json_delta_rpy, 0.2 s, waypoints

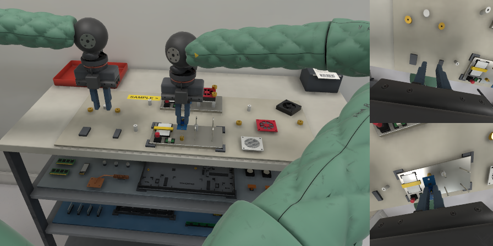R 691 -103 73, -1 0 -100, 14 -99 0, 11. L 673 134 94, 0 0 -100, 14 -99 0, 24. Camera -11 -280 569, 79 19 -58, 24 -97 1

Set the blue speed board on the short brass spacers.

{"right": {"position": {"x": -1.0, "y": 1.6, "z": -11.4}, "rotation": {"roll": 0.4, "pitch": 0.0, "yaw": 0.2}, "grip": 0.00}, "left": {"position": {"x": -1.2, "y": -0.7, "z": 0.2}, "rotation": {"roll": 0.1, "pitch": 0.0, "yaw": 0.0}}}
